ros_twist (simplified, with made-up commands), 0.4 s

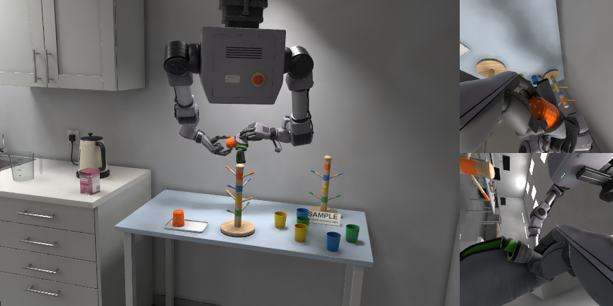R 507 -94 1193, 39 87 -32, -65 50 57, 3, tips 19 39 123, 21 59 126, 5 55 125, -12 43 56, -28 40 51. L 541 -29 1155, -19 -95 26, 23 21 95, 42, tips 14 -18 124, 23 -75 125, 5 -75 125, -12 -43 56, -28 -40 50. Base. Camera -1498 201 1568, 97 -11 -22, -11 -99 3

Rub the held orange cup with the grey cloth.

right_twist: {linear: {x: 0.004, y: 0.004, z: -0.006}, angular: {x: 0.02, y: 0.00, z: 0.04}}
right_gripper: {position: 0.000}
right_thumb: {thumb_x: 0.000, thumb_y: 0.000, thumb_z: 0.000}
right_index: {index_x: 0.000, index_y: 0.000, index_z: 0.000}
right_middle: {middle_x: 0.000, middle_y: 0.000, middle_z: 0.000}
right_ring: {ring_x: 0.000, ring_y: 0.000, ring_z: 0.000}
right_little: {little_x: 0.000, little_y: 0.000, little_z: 0.000}
left_twist: {linear: {x: -0.002, y: 0.000, z: 0.002}, angular: {x: 0.00, y: 0.00, z: 0.00}}
left_gripper: {position: 0.028}
left_thumb: {thumb_x: 0.000, thumb_y: 0.000, thumb_z: 0.000}
left_index: {index_x: 0.000, index_y: 0.000, index_z: 0.000}
left_middle: {middle_x: 0.000, middle_y: 0.000, middle_z: 0.000}
left_ring: {ring_x: 0.000, ring_y: 0.000, ring_z: 0.000}
left_little: {little_x: 0.000, little_y: 0.000, little_z: 0.000}
cmd_vel: {linear: {x: 0.000, y: 0.000}, angular: {z: 0.000}}
